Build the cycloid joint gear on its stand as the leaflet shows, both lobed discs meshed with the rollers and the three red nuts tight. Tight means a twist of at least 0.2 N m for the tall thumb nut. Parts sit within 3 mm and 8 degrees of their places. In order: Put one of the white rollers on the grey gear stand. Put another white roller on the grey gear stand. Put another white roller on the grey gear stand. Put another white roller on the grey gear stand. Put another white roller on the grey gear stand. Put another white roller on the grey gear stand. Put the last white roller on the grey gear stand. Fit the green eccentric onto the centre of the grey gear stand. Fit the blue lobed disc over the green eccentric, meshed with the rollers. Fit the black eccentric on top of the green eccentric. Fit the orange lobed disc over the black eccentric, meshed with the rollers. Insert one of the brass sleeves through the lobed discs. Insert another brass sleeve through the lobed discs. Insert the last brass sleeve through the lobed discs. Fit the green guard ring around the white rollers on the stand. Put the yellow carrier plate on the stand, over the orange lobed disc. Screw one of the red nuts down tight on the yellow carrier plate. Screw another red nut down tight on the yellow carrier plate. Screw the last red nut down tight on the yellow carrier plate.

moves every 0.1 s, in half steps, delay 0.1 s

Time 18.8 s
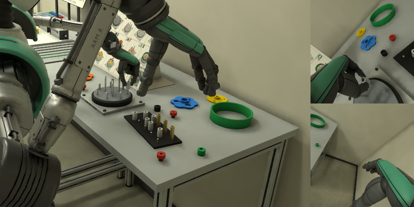C524 R516564412501600500594499533096t515488623i521606624m504606625r487607622l472604602e461585366 L486635591499600502408500461004t515467624i516442626m507455562r490457556l478459551e383586609

hold
L498508500
L498516500t502488496
L498522500
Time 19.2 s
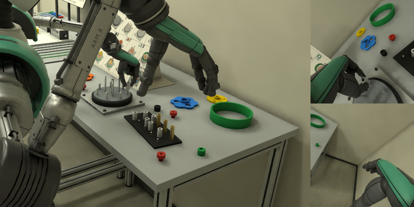C524 R516564412501600500594499533096t515488623i521606624m504606625r487607622l472604602e461585366 L486637591499600502408500461004t515467624i516442626m507455562r490457556l478459551e383586609

L500522500
L500518500
L500512498
hold
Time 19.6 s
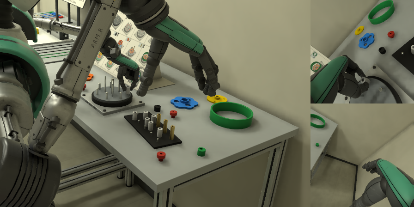C524 R516564412501600500594499533096t515488623i521606624m504606625r487607622l472604602e461585366 L486641591499600502408500461004t516467624i516441626m507455562r490457556l478459551e383587609

L500502498
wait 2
Lt501495499i500506498
Lt500501500i500501500
Li500499500
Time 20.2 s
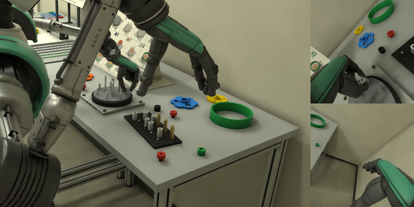C524 R516564412501600500594499533096t515488623i521606624m504606625r487607622l472604602e461585366 L486641591499600502408500461006t515468624i516440626m507455562r490457556l478459551e383587609

Lt500501500i500499500
Lt500502500i500498500
Lt500503500i500497500
Lt500507500i499492499m500501504r500502504l500501502
Lt500504500i499494499l501502505
Lm500501507r500502507l500501504
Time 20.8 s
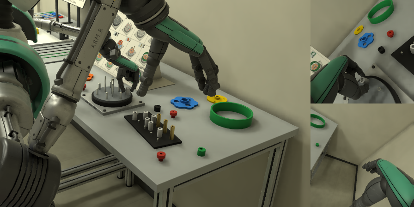C524 R516564412501600500594499533096t515488623i521606624m504606625r487607622l472604602e461585366 L486641591499600502408500461013t515473624i515434625m507455565r490458558l478459552e383587609

Li500499500m500500504r500500504
L502486498500502500500r500500504l500500502
L502462489500506500500m499500502r500500502
L507456468500520500500r500500502
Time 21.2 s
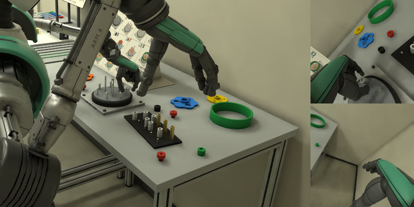C524 R516564412501600500594499533096t515488623i521606624m504606625r487607622l472604602e461585366 L486639591499600502408500462015t515474624i515432625m507456569r490459563l478460556e383586609

L514472437498540500500m500500502r500500502l500500502
L519494416498554500500m500500502
L522506407498560500500m500500502r500501501
L522512407498560500500m500500502l501500501e542526499
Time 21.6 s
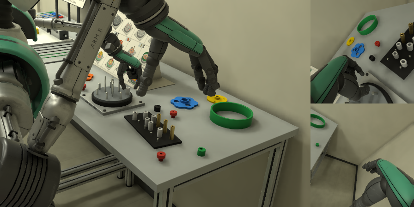C524 R516564412501600500594499533096t515488623i521606624m504606625r487607622l472604602e461585366 L489635578499600502401500489015t515474624i515432625m506456572r490459566l478460559e389590610

L522512407498560500500m500500502
L521510414498558500500m500500502
L519510418496554501500
L514506439496540499500l500501500
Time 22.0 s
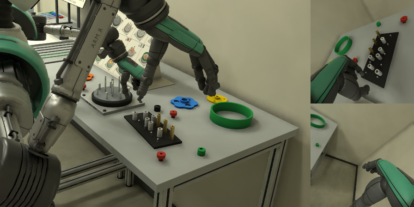C524 R516564412501600500594499533096t515488623i521606624m504606625r487607622l472604602e461585366 L494637559499600501405499531015t515474624i515432625m506457574r490460566l479460559e400597608

L507504468
hold
L498500500500500500500
hold
